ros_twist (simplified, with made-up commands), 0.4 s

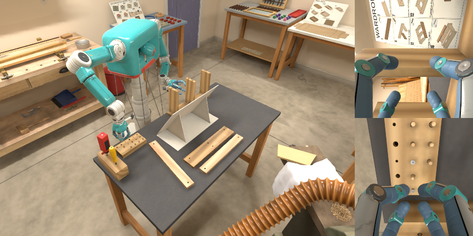R 265 -636 113, 0 1 -100, 39 -92 -1, 20, tips 0 -17 123, 16 0 123, 0 16 123, -16 0 123. L 405 -30 112, 94 -35 1, -24 -67 -71, 57, tips 0 35 123, 34 0 123, 0 -35 123, -35 0 123. Base. Camera 886 -1359 1033, -28 71 -65, 93 37 1

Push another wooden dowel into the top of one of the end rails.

right_twist: {linear: {x: -0.001, y: -0.001, z: -0.032}, angular: {x: 0.00, y: 0.00, z: 0.00}}
right_gripper: {position: 0.020}
right_thumb: {thumb_x: 0.000, thumb_y: 0.000, thumb_z: 0.000}
right_index: {index_x: 0.000, index_y: 0.000, index_z: 0.000}
right_middle: {middle_x: 0.000, middle_y: 0.000, middle_z: 0.000}
right_ring: {ring_x: 0.000, ring_y: 0.000, ring_z: 0.000}
left_twist: {linear: {x: 0.000, y: 0.000, z: 0.000}, angular: {x: 0.00, y: 0.00, z: 0.00}}
left_gripper: {position: 0.056}
left_thumb: {thumb_x: 0.000, thumb_y: 0.000, thumb_z: 0.000}
left_index: {index_x: 0.000, index_y: 0.000, index_z: 0.000}
left_middle: {middle_x: 0.000, middle_y: 0.000, middle_z: 0.000}
left_ring: {ring_x: 0.000, ring_y: 0.000, ring_z: 0.000}
cmd_vel: {linear: {x: 0.000, y: 0.000}, angular: {z: 0.000}}
